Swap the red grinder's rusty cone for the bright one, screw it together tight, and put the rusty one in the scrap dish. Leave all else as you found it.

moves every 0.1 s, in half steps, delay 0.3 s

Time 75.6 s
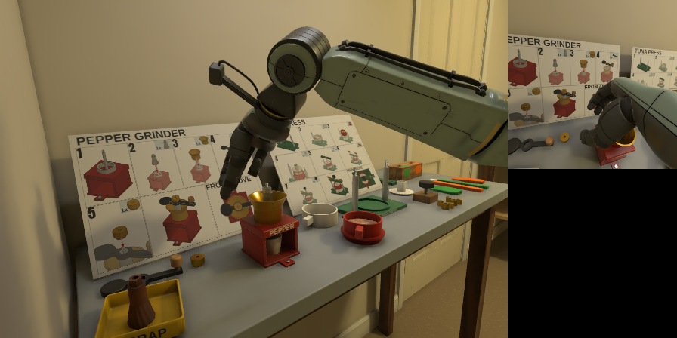C511 R484534378456590500495498600045t520524649i531588650m508589650r486548579e593510321

R455564486499466504500t500505500i500498500m500498500r501500500
R469554489499472504500t500498500i500501500m500502500r500500501
R480538492497480503500i500501500
R491522497499490501500t500498500
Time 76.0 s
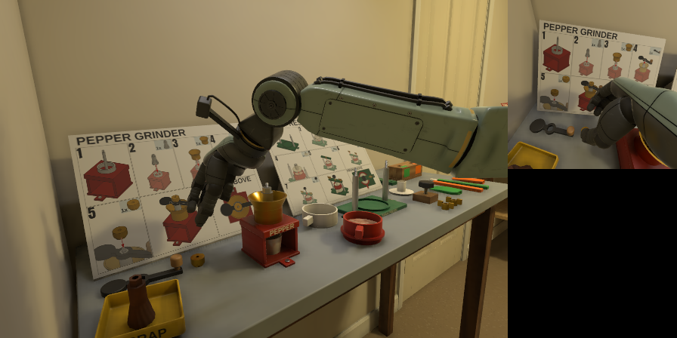C511 R471546374457589485467500594039t520527648i531585650m508585649r486548579e588510323

hold
hold
hold
hold
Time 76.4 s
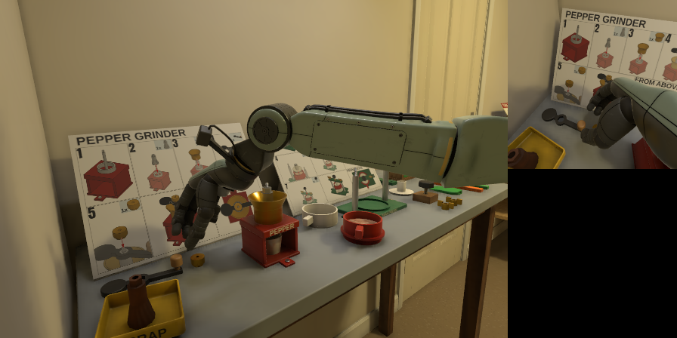C511 R466555372458588477452500588041t520526648i531586650m508587649r486548579e585510324

R493514496t500501500i500499500m500499500
R487528493t500505500i500496500m500496500
R483536492500498500500
R483536492i500496500m500496500
